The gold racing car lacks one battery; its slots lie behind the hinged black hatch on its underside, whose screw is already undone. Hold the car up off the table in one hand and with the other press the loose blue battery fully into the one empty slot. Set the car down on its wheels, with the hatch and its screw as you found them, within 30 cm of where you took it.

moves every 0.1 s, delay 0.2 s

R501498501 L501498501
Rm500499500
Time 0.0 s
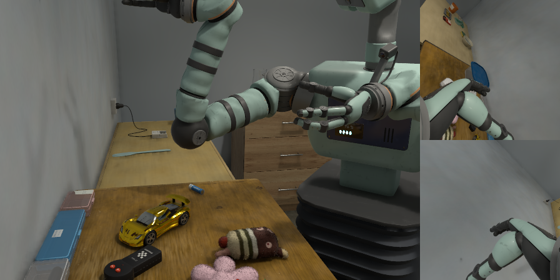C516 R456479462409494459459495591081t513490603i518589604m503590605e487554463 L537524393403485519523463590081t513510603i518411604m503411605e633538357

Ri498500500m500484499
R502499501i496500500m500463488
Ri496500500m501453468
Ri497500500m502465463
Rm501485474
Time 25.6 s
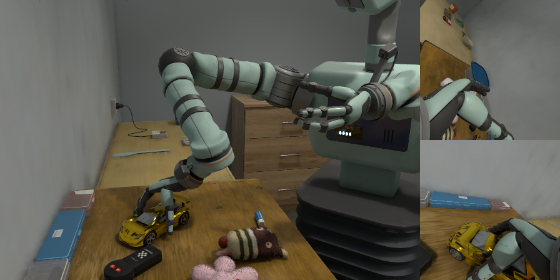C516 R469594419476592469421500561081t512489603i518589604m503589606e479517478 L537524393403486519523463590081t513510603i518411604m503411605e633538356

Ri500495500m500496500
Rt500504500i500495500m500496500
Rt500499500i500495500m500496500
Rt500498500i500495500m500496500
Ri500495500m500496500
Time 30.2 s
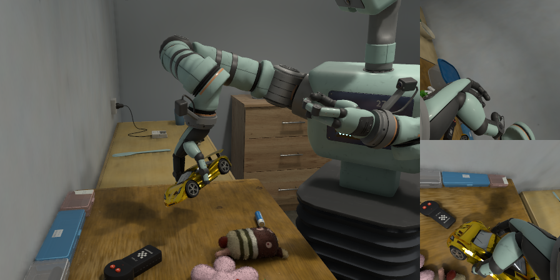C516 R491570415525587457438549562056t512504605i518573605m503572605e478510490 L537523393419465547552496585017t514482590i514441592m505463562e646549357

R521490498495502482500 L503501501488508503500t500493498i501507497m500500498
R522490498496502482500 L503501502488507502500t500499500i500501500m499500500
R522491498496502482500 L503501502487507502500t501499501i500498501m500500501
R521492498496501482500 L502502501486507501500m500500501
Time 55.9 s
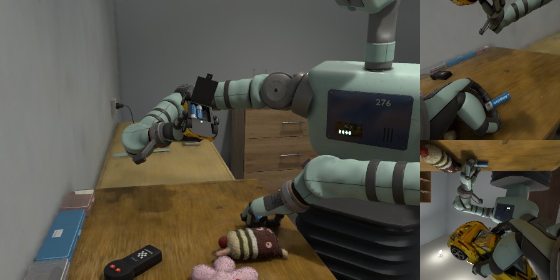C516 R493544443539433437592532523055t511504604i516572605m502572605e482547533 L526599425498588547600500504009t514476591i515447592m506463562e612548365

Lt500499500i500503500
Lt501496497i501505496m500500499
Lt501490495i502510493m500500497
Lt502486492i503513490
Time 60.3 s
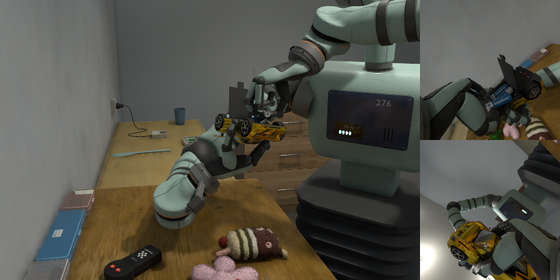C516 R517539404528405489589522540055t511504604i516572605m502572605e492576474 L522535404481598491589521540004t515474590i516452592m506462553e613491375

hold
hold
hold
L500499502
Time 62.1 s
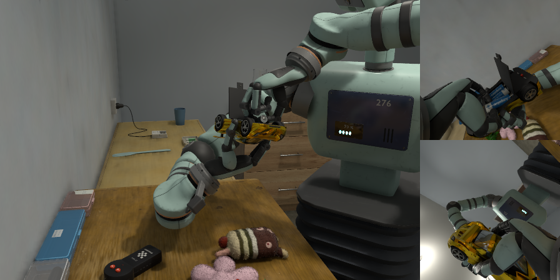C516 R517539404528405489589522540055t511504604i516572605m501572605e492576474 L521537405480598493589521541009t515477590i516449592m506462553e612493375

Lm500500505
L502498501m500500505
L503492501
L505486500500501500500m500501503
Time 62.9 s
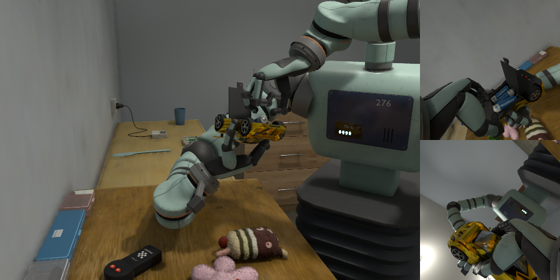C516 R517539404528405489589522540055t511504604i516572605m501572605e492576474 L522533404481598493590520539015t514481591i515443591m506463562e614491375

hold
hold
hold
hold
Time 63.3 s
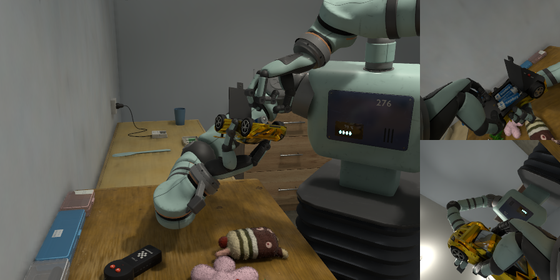C516 R518539404528405489589522540055t511504604i516572605m501572605e492576474 L524532402482598493590519538013t514479591i515443591m506464562e616491374

Lt500501500
L502498501t501496500i500505501
L502497501499500499500
L502498501499499498500i500505500
L501499502t500497500i501506500
L500501502499500499500i501506500
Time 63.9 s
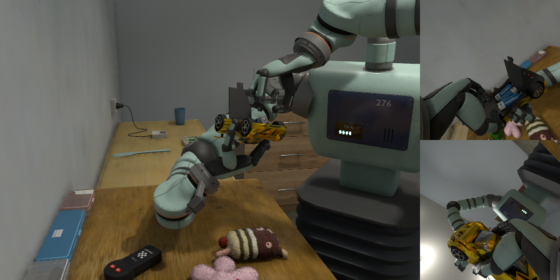C516 R517539404528405489589522540055t511504604i516572605m501572605e492576474 L524532402482598493590519538010t514477591i515446592m506464562e616490374

L500502502t500498500i501506500
L501502501500500500500t500497499i501506499
L501502501
L501502501t500496500
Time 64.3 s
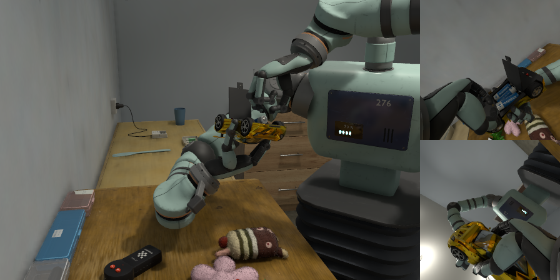C516 R517539404528405489589522540055t511504604i516572605m501572605e492576474 L523532403484598492591518539002t515473591i516453592m506464562e615490375

L500502502t500496500
L499503502t500496500
L499504502t500496500
L499505502t500499499i500501500
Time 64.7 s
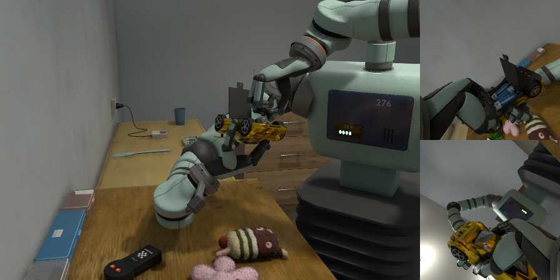C516 R518539404528405489589522540055t511504604i516572605m501572605e492576474 L523534403484598492591518539000t515469591i516458591m506464562e614491375

L500507501t501497498i500503498m500500499
L500506500t501497498i501504498m500500497
L501505499t501496498i501504498
L501504499i501504498m500500497
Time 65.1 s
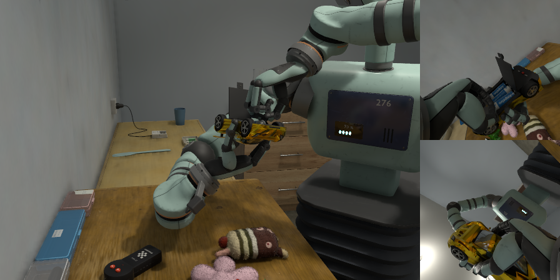C516 R517539404528405489589522540055t511504604i516572605m501572605e492576474 L522536404484598492591518539000t514468590i516458591m506464562e613492375

L502503499t501495498i500504498m500500497
Lt501494498i500505498
Lm500500497
Lt502493497i501506497
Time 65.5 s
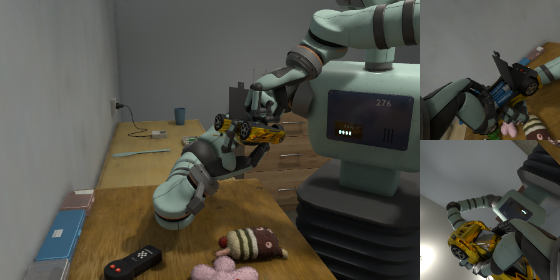C516 R517540404528405489589522540055t511505604i516572605m501572605e492576474 L522538403484598492591518539000t515467589i518459590m506463558e613492375

Lm500500498
Lm500500498
L500502501m500499498
L500503502
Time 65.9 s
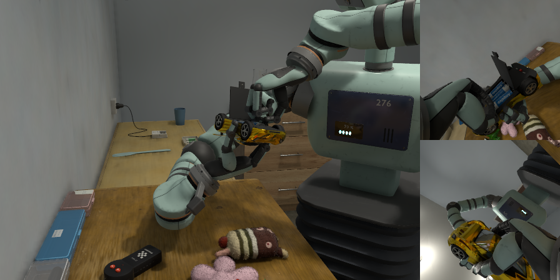C516 R517540404529405489589522540055t511505604i516572605m501572605e492576474 L522538404484598492591518538000t514467589i516459590m506463555e613492375

L500503502
L500503503
L500503503
L500504502
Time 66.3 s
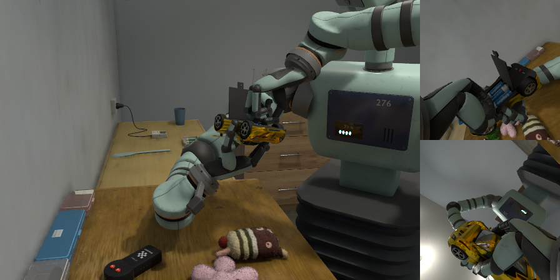C516 R517539404528405489589522540055t511504604i516572605m501572605e492576474 L521538404484598492591518539000t514467589i516459590m506462553e612492375

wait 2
R503494500
hold
L501500501
L503491501
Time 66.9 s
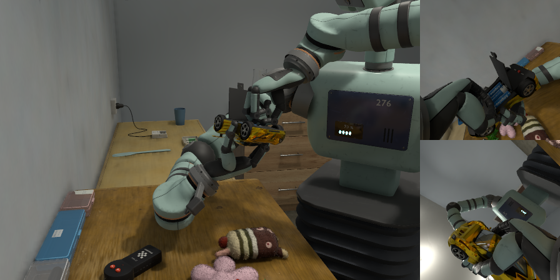C516 R517540404529405489589522540055t511504604i516572605m501572605e492576474 L521539405484598492591518539000t514467589i516459590m506462553e611493376

L504479501501500501500
L501472502502500502500
L498472503503500503500t501492497
L497477503503500503500
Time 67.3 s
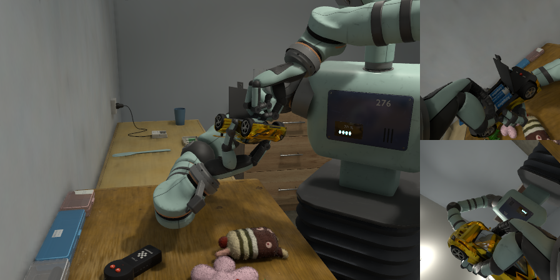C516 R517539404528405490589522540055t511504604i516572605m501572605e492576474 L521535405484598493590518539000t514467590i516459591m506462553e612491376

L498482502502500502500
L499489501t502492496
hold
Lt501497498i500502498m500499498
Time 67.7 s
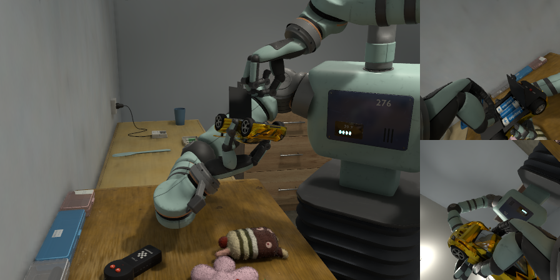C516 R518539404528405489589522540055t511504604i516572605m501572605e492576474 L520526406481598496590519539000t514467590i516459591m506462553e613488377

Lt501499499i500501499m499500500
L502498502m500501502
L498495507i501501499m500501504
L494490513
L490486521i500501499m500500502
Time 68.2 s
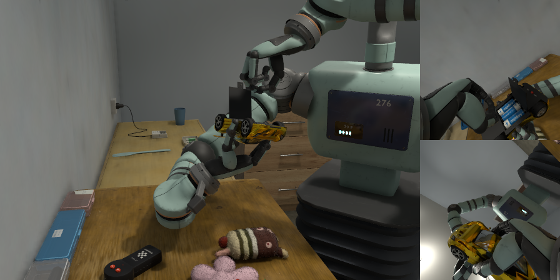C516 R518539404528405489589522540055t511504604i516572605m501572605e492576474 L519524407481598497590519540000t514467590i516458591m505463554e613488378

L487485527500501500500
L484490530498500499500m500500501
L483497529496499499500
L486504523495499499500
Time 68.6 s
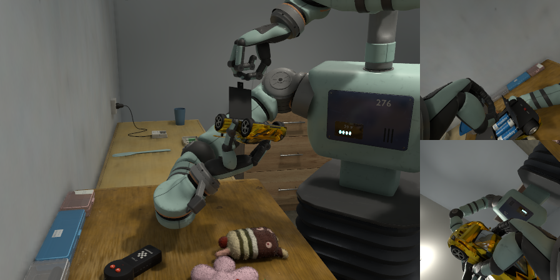C516 R518539404528405489589522540055t511504604i516572605m501572605e492576474 L514519416481598496590519539000t514467590i516458591m506463556e607485385

L490509514495499499500
L495511505497500499500
L500511497e495509496
L506505489499500500500e503507489
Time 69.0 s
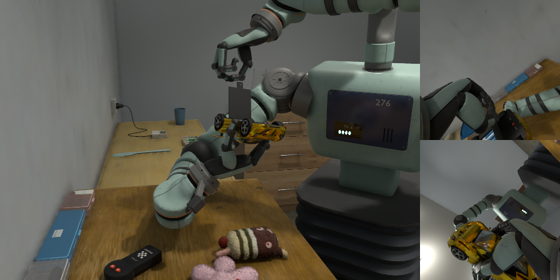C516 R517539404528405490589522540055t511504604i516572605m501572605e492576474 L507522425484598489590519539000t514467590i516458591m506463557e598483395

L510498484
R502497501500500500500 L511496482
L511496482501500501500
L511498482502500501500
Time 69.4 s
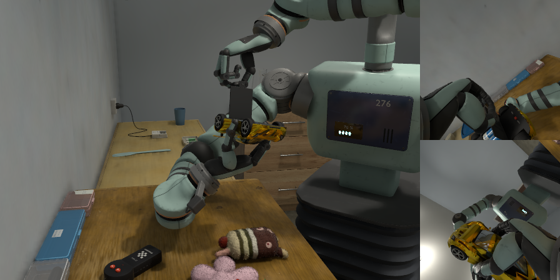C516 R517539404528405489589522540055t511504604i516572605m501572605e492576474 L509524420484598488590519539000t514467590i516458591m506463557e599485392

L511502482502500501500
L511505483502501501500
L511508484503501501500
Rt503552484 L510510486503500501500
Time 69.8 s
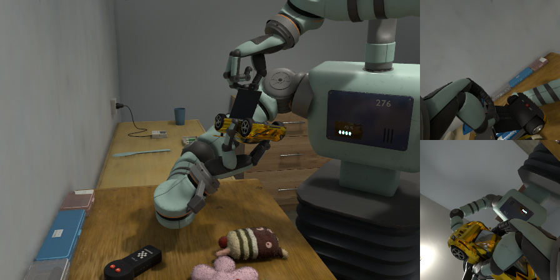C516 R517539404528405489589522540055t511504604i516572605m501572605e492576474 L513525411483598491590520539000t514467590i516458591m506463557e605486385

L510512488502500501500
L508513490502501501500
L507513493503501501500
L505511495
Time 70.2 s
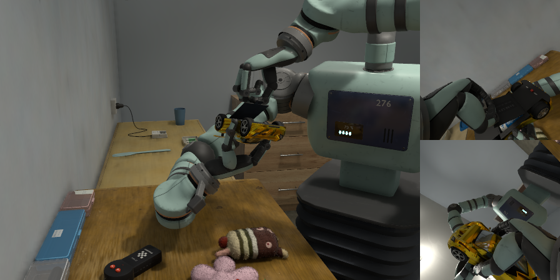C516 R517539404528405489589522540055t509505604i516572605m501572605e492576474 L517530405481598495590520539000t514467590i516458591m506463557e610490378

L503508496501500500500
L502506498
Rt507551484 L502503499
L505493497502500501500
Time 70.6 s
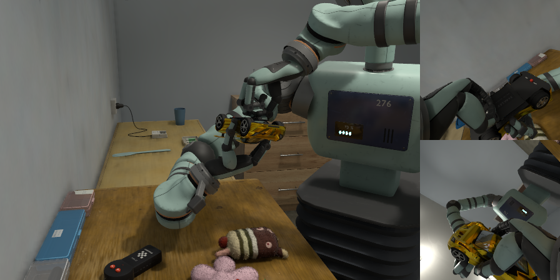C516 R518539404528405489589522540055t508505604i516572605m501573605e492576474 L518535403480598498590519539000t514467590i516458591m506463557e612494374

L507483495504501502500
L509479495504501502500
L509479495504501502500
L507481496503501502500
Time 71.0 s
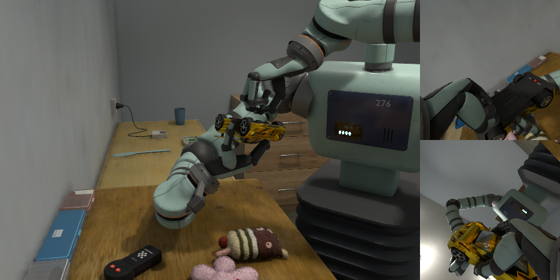C516 R517539404528405489589522540055t509505604i516572605m501572605e492576474 L520532401479598502590519539000t515467590i516458591m506463557e615494373

L505485497502500501500
Rt508552484 L503492499
hold
hold
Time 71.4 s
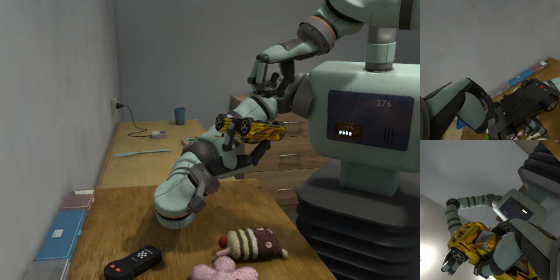C516 R518539404528405489589522540055t509505604i516572605m501572605e492576474 L522525399477597506590519539000t515467590i516458591m506463557e619493371

R500498501500500504500 L512497495t500501503i499499503m500500501
R499498501501501509500 L523495489500501500500t500516513i497483514m500500502
R499497501502502514500 L533493483501501499500t499534515i495462514m500499503
R498496501502502517500 L540491479t499537509i497458507m500499503
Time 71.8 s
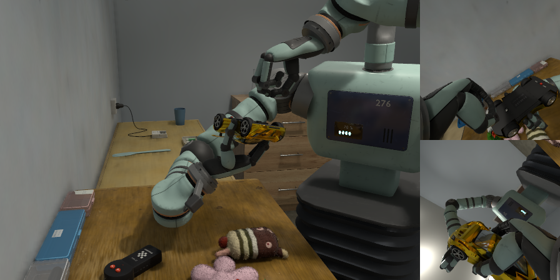C516 R517539404532406489588525540055t511504604i516572605m501572605e491575474 L525524398477597506590519539000t514469592i516456593m506463557e621493371

R497496502502501518500 L543490478500501498500t498527501i500472499m500501504
R496496502502501518500 L543491478t499514497
R496496502502502518500 L542491477501501498500
R497496502502502518500 L541491478
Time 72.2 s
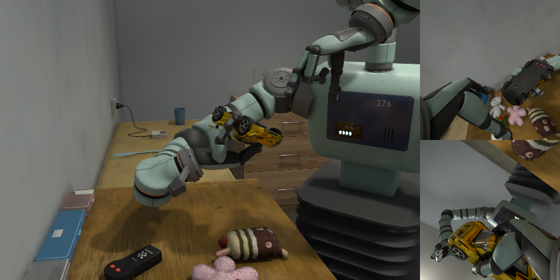C516 R516539405554417485580545539055t511504604i516572605m501572605e486568476 L542521388478597506591518538056t513507604i512413604m506463562e638494366

R497496502502502518500 L534493483
R496496503503502518500 L524494488500501498500
R495496503503501518500 L513497494
R494496503502501518500
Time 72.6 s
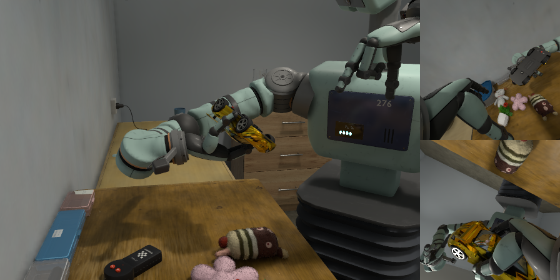C516 R515539405574436480566564538055t511504604i516572605m501572605e482558477 L557518379480598507592516537061t513511603i513411604m506464562e656497365

R494497503502502518500
R494497503502502518500 L500498501
R495496503502501518500
R495496503502501518500t504552484
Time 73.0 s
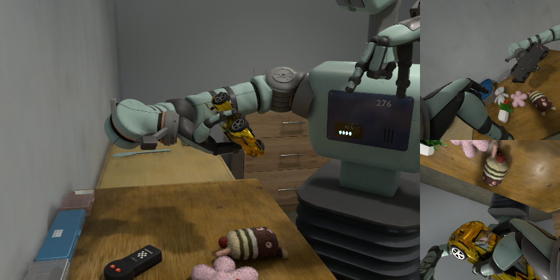C516 R512539406588459476547579540055t511504604i516572605m501572605e478548479 L559518378481598508592515536061t513511603i513411604m506464562e659497366

R494497503502502518500
R494497503502502518500
R493497503503502518500
R493498504503502518500
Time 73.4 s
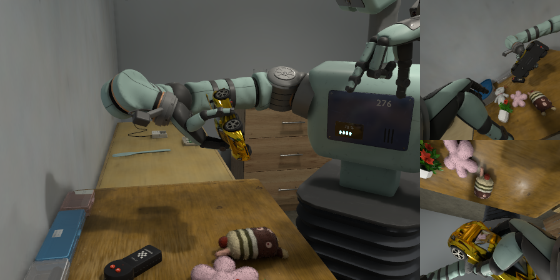C516 R509539406595485473525587542055t511504604i516572605m501572605e477539480 L559518378481598508592515536061t513511603i513411604m506464562e659497366

R493499504502501518500
R492500503502501518500
R492501503502502518500
R492502504502502519500
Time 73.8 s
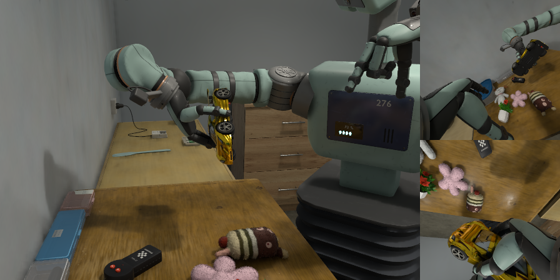C516 R505541408595513471502589545055t511504604i516572605m501572605e476530482 L559518378481598508592515536061t513511603i513411604m506464562e659497366

R492503504503501518500
R491504504503501518500
R490506504502502518500
R490507505502502518500
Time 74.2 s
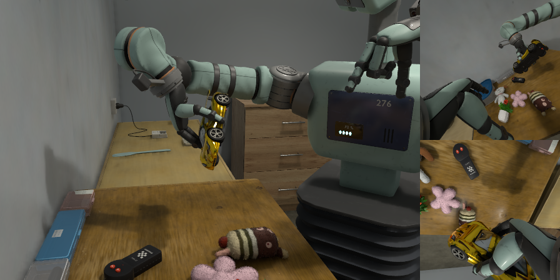C516 R500544409587539470479585549055t511504604i516572605m501572605e477523483 L559518378481598508592515536061t513511603i513411604m506464562e659497366

R489508505502502518500
R488509504502501518500
R488510504503501518500
R489511505503502518500
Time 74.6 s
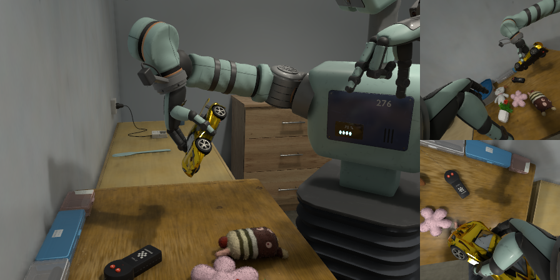C516 R494548411572562469458574552055t511504604i516572605m501572605e477518485 L559518378481598508592515536061t513511603i513411604m506464562e659497366

R489512505502502518500
R488512505502502519500
R488513505502502518500
R488514505502501518500
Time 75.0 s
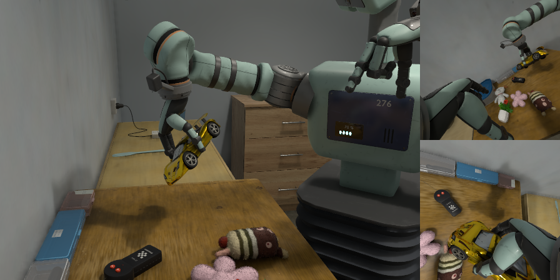C516 R488555412551581470441558556055t511504604i516572605m501572605e478516486 L559518378481598508592515536061t513511603i513411604m506464562e659497366

R488516505503501518500
R488517504503502518500
R488517504502502518500
R488518505502501518500
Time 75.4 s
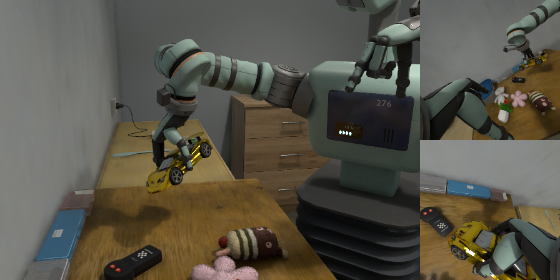C516 R482562414529592473430540559055t511504604i516572605m501572605e478515486 L559518378481598508592515536061t513511603i513411604m506464562e659497366

R488519505502501518500
R487520505502502518500
R487521505502502518500e503499488
R488523504502502517500e505495485
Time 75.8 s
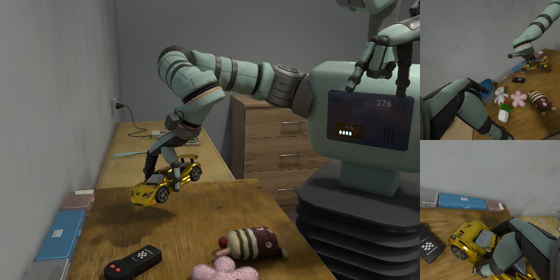C516 R474572416499597476423515562055t510504604i516572605m501572605e478516484 L559518378481598508592515536061t513511603i513411604m506464562e659497366

R492525504502502513500e505499483
R496524503501501509500e505502483
R498514502e503501490
R500502502500500501500e501502496
